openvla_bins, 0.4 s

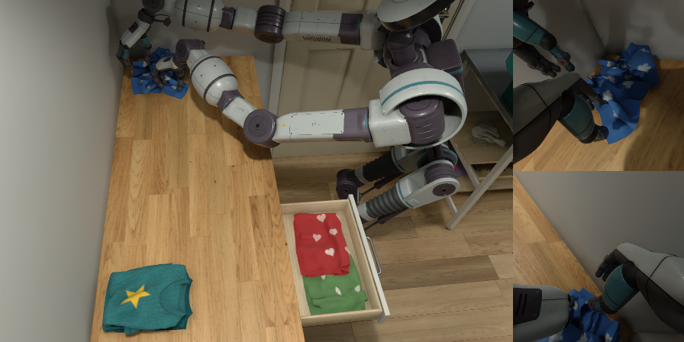R -475 -440 1658, -5 61 79, -83 41 -37, 52, tips 21 22 153, 30 94 155, 6 95 155. L -360 -364 1733, -6 61 79, 94 31 -16, 51, tips 21 -22 153, 30 -94 154, 6 -94 154. Base. Camera 2019, 5 -61 -79

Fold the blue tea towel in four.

128 128 128 128 128 128 111 128 128 128 128 128 128 128 128 128 128 129 130 128 128 128 109 128 128 128 128 128 128 128 128 128 128 128 128
